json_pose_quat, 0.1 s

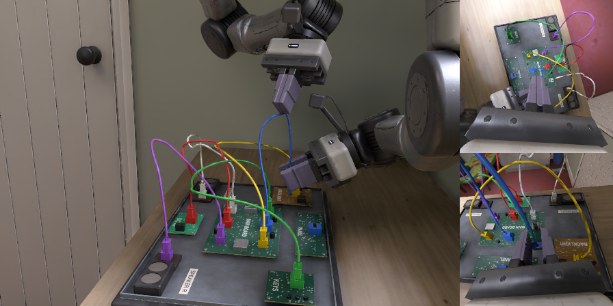R 97 -20 96, -63 64 -44, 70 72 5, 19. L 61 -27 230, -58 -15 -80, -25 97 0, 0. Base. Camera -476 -478 344, 66 70 -27, 73 -68 1
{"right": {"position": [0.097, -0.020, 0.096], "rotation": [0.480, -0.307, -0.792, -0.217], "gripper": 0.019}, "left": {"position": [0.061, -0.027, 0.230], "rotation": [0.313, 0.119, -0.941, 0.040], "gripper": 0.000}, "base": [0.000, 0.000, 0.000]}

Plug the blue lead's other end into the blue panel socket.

{"right": {"position": [0.096, -0.022, 0.096], "rotation": [0.481, -0.309, -0.791, -0.219], "gripper": 0.000}, "left": {"position": [0.060, -0.028, 0.229]}}
